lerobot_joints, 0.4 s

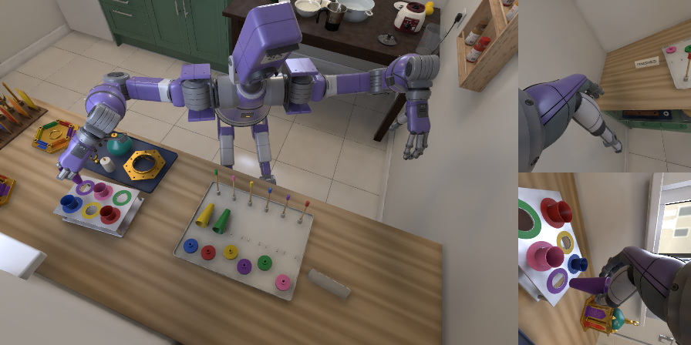R joints 143 116 -87 127 43 -87 4, 318 -615 194, -21 -69 -70, 96 -29 0, 34, tips 15 21 124, 24 69 125, 7 71 125, -10 43 55. L joints 137 91 -55 107 93 -98 16, 412 440 300, 0 0 -100, -100 0 0, 96, tips 15 12 123, 21 -106 124, 4 -106 125, -13 -107 122. Torso joints 266. Base. Camera 904 -128 944, -55 13 -83, 15 99 5
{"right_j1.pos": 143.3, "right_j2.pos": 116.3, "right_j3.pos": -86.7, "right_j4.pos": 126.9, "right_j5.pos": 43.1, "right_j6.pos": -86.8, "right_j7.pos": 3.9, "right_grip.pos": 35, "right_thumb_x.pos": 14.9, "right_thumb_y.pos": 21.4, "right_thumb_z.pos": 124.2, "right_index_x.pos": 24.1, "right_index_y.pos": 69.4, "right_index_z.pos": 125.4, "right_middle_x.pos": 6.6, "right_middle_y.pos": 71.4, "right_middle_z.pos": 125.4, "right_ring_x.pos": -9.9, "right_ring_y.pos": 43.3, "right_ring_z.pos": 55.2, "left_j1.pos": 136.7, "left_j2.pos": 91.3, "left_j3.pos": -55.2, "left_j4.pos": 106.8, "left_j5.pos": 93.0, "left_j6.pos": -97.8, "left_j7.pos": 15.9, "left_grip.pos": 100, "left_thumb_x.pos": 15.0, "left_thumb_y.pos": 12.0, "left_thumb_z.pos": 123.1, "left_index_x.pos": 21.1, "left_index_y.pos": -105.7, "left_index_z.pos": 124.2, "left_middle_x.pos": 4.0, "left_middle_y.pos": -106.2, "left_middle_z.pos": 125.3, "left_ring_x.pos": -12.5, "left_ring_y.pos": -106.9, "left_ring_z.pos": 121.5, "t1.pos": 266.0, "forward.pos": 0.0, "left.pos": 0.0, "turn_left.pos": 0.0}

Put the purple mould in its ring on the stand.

{"right_j1.pos": 141.3, "right_j2.pos": 117.8, "right_j3.pos": -90.7, "right_j4.pos": 128.0, "right_j5.pos": 39.8, "right_j6.pos": -83.5, "right_j7.pos": 7.8, "right_grip.pos": 20, "right_thumb_x.pos": 16.1, "right_thumb_y.pos": 35.2, "right_thumb_z.pos": 121.5, "right_index_x.pos": 22.6, "right_index_y.pos": 64.0, "right_index_z.pos": 124.2, "right_middle_x.pos": 6.2, "right_middle_y.pos": 64.6, "right_middle_z.pos": 123.5, "right_ring_x.pos": -9.9, "right_ring_y.pos": 43.3, "right_ring_z.pos": 55.2, "left_j1.pos": 136.7, "left_j2.pos": 91.3, "left_j3.pos": -55.2, "left_j4.pos": 106.8, "left_j5.pos": 93.0, "left_j6.pos": -97.8, "left_j7.pos": 15.9, "left_grip.pos": 100, "left_thumb_x.pos": 15.0, "left_thumb_y.pos": 12.0, "left_thumb_z.pos": 123.1, "left_index_x.pos": 21.1, "left_index_y.pos": -105.7, "left_index_z.pos": 124.2, "left_middle_x.pos": 4.0, "left_middle_y.pos": -106.2, "left_middle_z.pos": 125.3, "left_ring_x.pos": -12.5, "left_ring_y.pos": -106.9, "left_ring_z.pos": 121.5, "t1.pos": 266.0, "forward.pos": 0.1, "left.pos": 0.1, "turn_left.pos": 0.0}
